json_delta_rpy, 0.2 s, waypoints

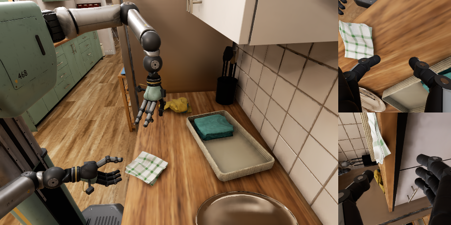R 291 -3 904, 89 36 -29, -26 -11 -96, 72, tips 0 -46 145, 23 44 147, 0 44 147, -23 44 147. L 466 143 1068, -2 -13 -99, 57 81 -11, 48, tips 0 34 145, 23 -101 130, 0 -32 147, -23 -101 131. Base. Camera 524 -529 1524, 0 84 -55, 100 -3 -4

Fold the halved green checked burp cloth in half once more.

{"right": {"position": {"x": 0.1, "y": -0.2, "z": -0.1}, "grip": 0.58, "thumb": {"thumb_x": 0.0, "thumb_y": -0.4, "thumb_z": 0.0}, "index": {"index_x": 0.0, "index_y": 0.4, "index_z": 0.0}, "middle": {"middle_x": 0.0, "middle_y": 0.4, "middle_z": 0.0}, "ring": {"ring_x": 0.0, "ring_y": 0.4, "ring_z": 0.0}}, "left": {"position": {"x": 4.3, "y": 18.9, "z": -0.1}, "rotation": {"roll": 0.7, "pitch": -0.5, "yaw": -1.0}, "thumb": {"thumb_x": 0.0, "thumb_y": 0.4, "thumb_z": 0.3}, "index": {"index_x": 0.0, "index_y": -1.2, "index_z": -1.0}, "middle": {"middle_x": 0.0, "middle_y": 0.1, "middle_z": 0.1}, "ring": {"ring_x": 0.0, "ring_y": -2.8, "ring_z": -2.9}}}
